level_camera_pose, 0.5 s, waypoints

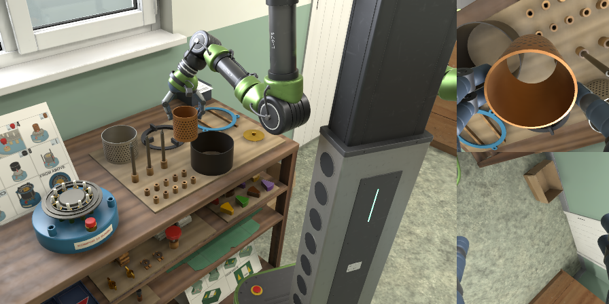R 477 683 1254, -20 84 51, -32 -55 77, 126, tips 0 -75 146, 12 74 147, -12 74 147. L -118 670 1174, 1 100 0, -97 1 -23, 72, tips 0 44 145, 12 -46 146, -12 -45 147. Base. Camera 909, 2 57 82, 100 -3 0
R619671563480584551468445577126t500500500i500500500m500500500 L471667543501600500403501477072t500500500i500500500m500500500 B500500500

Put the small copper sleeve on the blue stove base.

L431670507500600500408500462058t500477496i500521498m500520498
